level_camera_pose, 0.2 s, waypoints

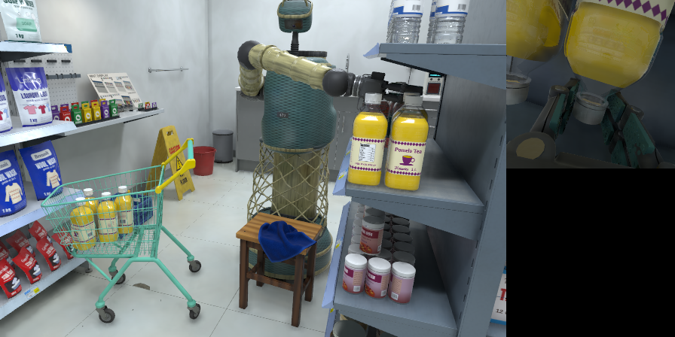R 470 90 1057, 90 11 -41, 42 0 91, 43. Base. Camera 1195, 1 29 96, 100 -2 0
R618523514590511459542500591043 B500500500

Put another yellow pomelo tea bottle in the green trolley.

R617523514590510458542500591003
